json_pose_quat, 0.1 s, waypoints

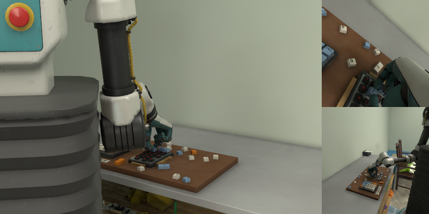R 431 -325 44, 1 0 -100, 76 -65 0, 4, tips 18 32 106, 18 58 108, 7 44 72, -10 41 64, -22 39 58. Base. Camera -856 -181 485, 97 -12 -22, -13 -99 -1
{"arm": {"position": [0.431, -0.325, 0.044], "rotation": [0.001, 0.909, 0.416, 0.003], "gripper": 0.004, "thumb": [0.018, 0.032, 0.106], "index": [0.018, 0.058, 0.108], "middle": [0.007, 0.044, 0.072], "ring": [-0.010, 0.041, 0.064], "little": [-0.022, 0.039, 0.058]}, "base": [0.000, 0.000, 0.000]}

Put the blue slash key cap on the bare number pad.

{"arm": {"rotation": [-0.002, 0.908, 0.419, 0.000], "gripper": 0.014, "thumb": [0.017, 0.024, 0.106], "index": [0.017, 0.067, 0.107], "middle": [0.007, 0.044, 0.073], "ring": [-0.010, 0.041, 0.065], "little": [-0.022, 0.039, 0.059]}}
